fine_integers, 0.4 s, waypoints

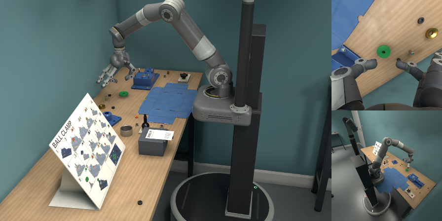R 615 -109 99, 2 -3 -100, 71 70 -1, 46, tips 0 -36 157, 30 123 159, 0 33 160, -30 125 157. Base. Camera -110 1823 953, 21 -87 -45, -97 -23 -1
61462,-10881,9863,11976,28772,-287,4589,0,-3579,15744,3034,12280,15876,0,3340,16003,-3034,12456,15691,0,0,0

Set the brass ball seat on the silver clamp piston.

66849,4139,7673,5545,30913,-4,4633,0,-3522,15811,3034,12603,15643,0,3272,15990,-3034,12383,15722,-1,0,1
